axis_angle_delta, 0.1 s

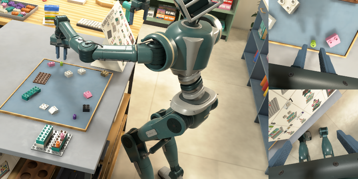R 411 -67 249, 0 0 -100, 0 -100 0, 110. L 577 351 63, -1 0 -100, 86 52 -1, 29. Base. Camera -686 1328 979, 49 -66 -57, -74 -66 13

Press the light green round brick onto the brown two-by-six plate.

left position: -0.1 0.1 -0.4; rotation: -0.13 -0.99 -0.03 0.1
